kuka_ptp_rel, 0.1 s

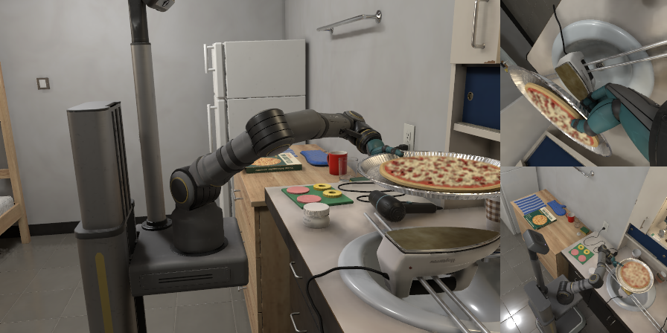R joints 48 55 84 95 -119 112 -71, 520 -157 269, 24 -93 27, 8 -26 -96, 13, tips 13 26 104, 19 51 106, 3 52 105. Torso joints 477. Base. Camera 74 -1022 493, 12 96 -24, 99 -13 -3

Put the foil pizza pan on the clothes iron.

PTP_REL {A1 1.28, A2 -1.15, A3 -1.73, A4 2.47, A5 1.10, A6 -1.40, A7 2.00}
GRIP(0.6)
SET_thumb({thumb_x 1.2, thumb_y -0.5, thumb_z -0.2})
SET_index({index_x -0.5, index_y -1.6, index_z -1.0})
SET_middle({middle_x 0.3, middle_y -0.9, middle_z 0.0})
